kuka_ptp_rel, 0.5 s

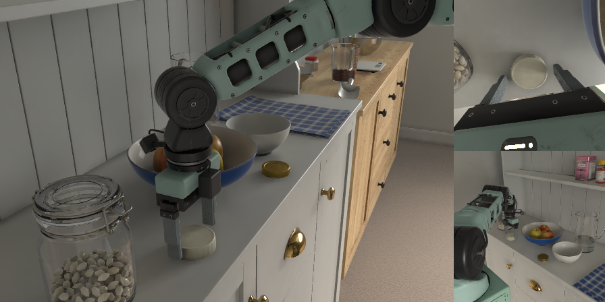R joints -43 81 8 34 -8 65 48, 719 380 25, 0 0 -100, 0 -100 0, 94. Torso joints 798. Camera 383 913 434, 42 -82 -39, -89 -45 -2

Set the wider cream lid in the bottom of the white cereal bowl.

PTP_REL {A1 -0.03, A2 0.10, A3 0.03, A4 -0.28, A5 0.03, A6 0.25, A7 -0.02}
GRIP(68.0)
